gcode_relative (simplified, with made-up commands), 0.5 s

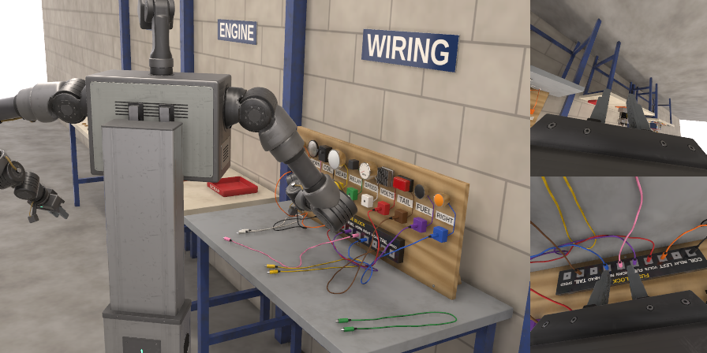R 505 -465 145, 41 -49 -76, 77 64 0, 30. L 383 487 137, 69 -18 -71, 26 97 0, 30. Base. Camera -1514 -485 865, 95 12 -27, 13 -99 3

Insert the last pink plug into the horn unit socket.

T1 G91 G1 X-40.9 Y4.7 Z3.1 A-1.0 B-1.2 C18.9 S29.7
